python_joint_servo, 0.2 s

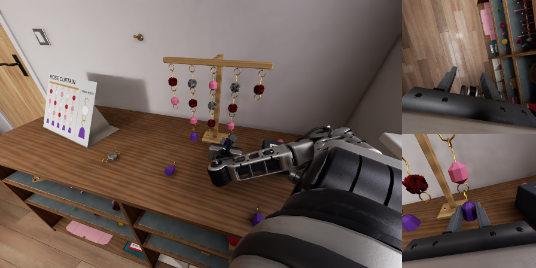R joints 1 72 -38 119 -21 -100 -66, 367 -520 858, 44 -88 -17, -90 -45 0, 29. L joints 65 67 -59 136 71 -93 -116, 377 241 931, 34 0 -94, 1 -100 0, 56. Torso joints 359. Base. Head -47 34. Camera 100 -65 1250, 56 -61 -56, -74 -68 0
right.servo_j([0.014, 1.255, -0.664, 2.070, -0.363, -1.753, -1.159])
right.gripper.move(0.029)
left.servo_j([1.142, 1.176, -1.037, 2.376, 1.233, -1.629, -2.023])
left.gripper.move(0.056)
torso.move(0.359)
base.move(0.000, 0.000, 0.000)
head.move(-0.828, 0.598)

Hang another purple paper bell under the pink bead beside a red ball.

right.gripper.move(0.055)
base.move(0.000, 0.000, 0.001)
